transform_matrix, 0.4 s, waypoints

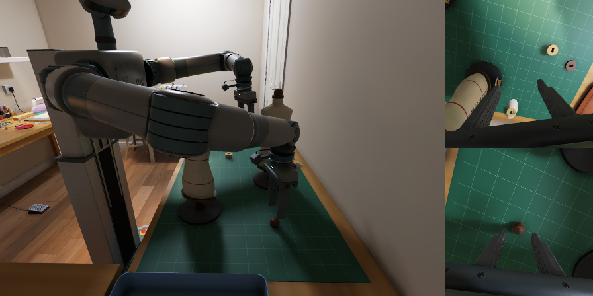R 654 -196 68, 0 -1 -100, -34 94 -1, 54. L 547 196 217, 10 5 -99, -47 88 0, 79. Base. Camera 563 -780 528, -13 91 -40, 99 13 -2
right matrix: -0.941 -0.338 0.003 0.654 -0.338 0.941 -0.005 -0.196 -0.001 -0.006 -1.000 0.068; gripper: 0.054
left matrix: -0.874 -0.475 0.102 0.547 -0.472 0.880 0.053 0.196 -0.115 -0.002 -0.993 0.217; gripper: 0.079
base: 0.000 0.000 0.000

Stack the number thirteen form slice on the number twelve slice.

right matrix: -0.941 -0.338 0.002 0.654 -0.338 0.941 -0.006 -0.196 0.000 -0.006 -1.000 0.068
left matrix: -0.949 -0.179 0.260 0.684 -0.174 0.984 0.043 0.258 -0.263 -0.005 -0.965 0.127
